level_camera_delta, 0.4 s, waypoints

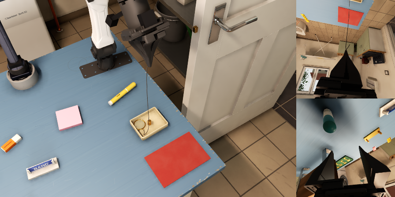R -545 666 271, 23 92 -32, 97 -21 11, 75. L -9 468 452, 34 80 -50, 85 -2 53, 0. Camera 785, -2 80 60, 100 2 0

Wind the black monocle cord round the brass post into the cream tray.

R500500500 L498493503499501499500
